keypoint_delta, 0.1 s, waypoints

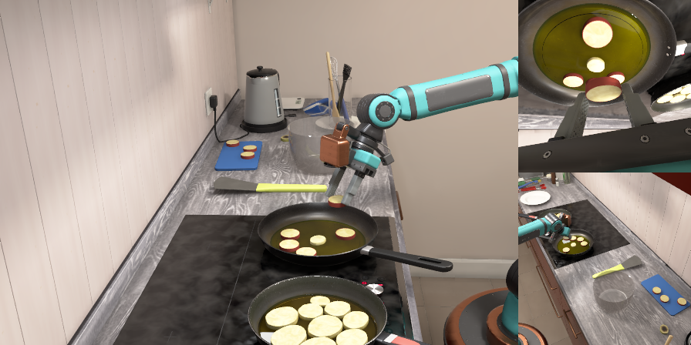R 157 600 1342, -46 83 -32, 57 1 -82, 46. Camera 717, -2 37 93, 100 5 0

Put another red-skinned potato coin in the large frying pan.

R511570453506501487507501499
